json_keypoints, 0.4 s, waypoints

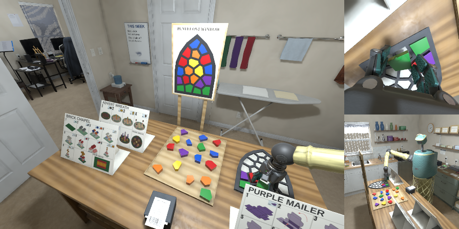R 524 -447 954, 1 2 -100, 95 30 2, 64. Base. Head 0 33. Camera 138 -2 1627, 83 0 -55, 0 -100 0
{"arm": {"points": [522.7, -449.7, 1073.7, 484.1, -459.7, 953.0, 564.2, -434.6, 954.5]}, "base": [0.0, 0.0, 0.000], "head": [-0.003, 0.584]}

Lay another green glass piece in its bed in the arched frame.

{"arm": {"points": [502.6, -495.1, 1051.8, 468.7, -505.0, 931.5, 537.6, -482.9, 932.1]}, "base": [0.1, 0.0, -0.001], "head": [-0.001, 0.584]}
